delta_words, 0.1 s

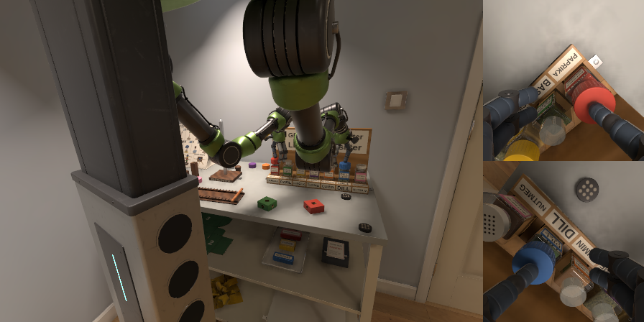R 427 344 956, 2 100 1, -89 2 -45, 53, tips 0 -35 145, 12 35 147, -12 34 147. L 165 345 1069, 0 100 2, -30 -2 96, 53, tips 0 35 144, 12 -35 147, -12 -35 147. Base. Camera 478, -2 31 95, 100 6 0

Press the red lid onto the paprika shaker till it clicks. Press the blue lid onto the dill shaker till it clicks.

R left 2 down 27 near 1 tipnear 1 tipleft 1 open 1t500500501i500500500m500500500 L down 26 near 1 tipnear 1 open 1t500500501i500500500m500500500 B500500500
